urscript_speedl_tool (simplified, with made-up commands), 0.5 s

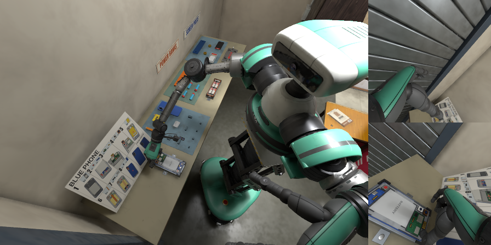R -174 957 375, -3 100 -6, -42 -7 -90, 53, tips 12 -4 115, 15 84 117, 6 43 74, -10 40 66, -21 39 59. L 93 314 39, -81 40 42, 47 4 88, 96, tips 15 12 123, 21 -106 124, 4 -106 125, -13 -107 122, -28 -104 102. Base. Camera 1000, -2 83 55, 100 2 0

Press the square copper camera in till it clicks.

right: speedl(in_tool([-0.002, -0.043, -0.006, 0.25, 0.01, -0.01]), a=5)
right: rq_move(148)
right: set_thumb([0.003, 0.017, 0.001])
right: set_index([0.000, 0.000, 0.000])
right: set_middle([0.000, 0.000, 0.000])
right: set_ring([0.000, 0.000, 0.000])
right: set_little([0.000, 0.000, 0.000])
left: speedl(in_tool([0.000, 0.000, 0.000, 0.00, 0.00, 0.00]), a=5)
left: rq_move(0)
left: set_thumb([0.000, 0.000, 0.000])
left: set_index([0.000, 0.000, 0.000])
left: set_middle([0.000, 0.000, 0.000])
left: set_ring([0.000, 0.000, 0.000])
left: set_little([0.000, 0.000, 0.000])
set_base([0.000, 0.000, 0.000])
